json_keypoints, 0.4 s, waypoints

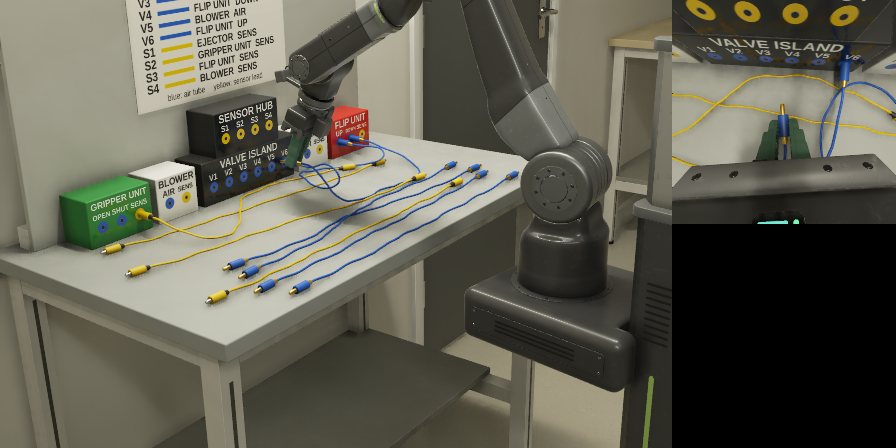R 635 90 80, 39 12 -91, 29 -96 0, 13. Base. Camera -733 1213 589, 70 -63 -35, -68 -73 -4
{"arm": {"points": [588.8, 76.0, 189.6, 630.4, 105.6, 79.8, 640.0, 74.6, 79.9]}, "base": [0.0, 0.0, 0.000]}

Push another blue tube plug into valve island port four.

{"arm": {"points": [636.4, 85.4, 154.6, 683.4, 103.0, 45.1, 686.4, 82.8, 45.0]}, "base": [0.2, 0.0, 0.000]}
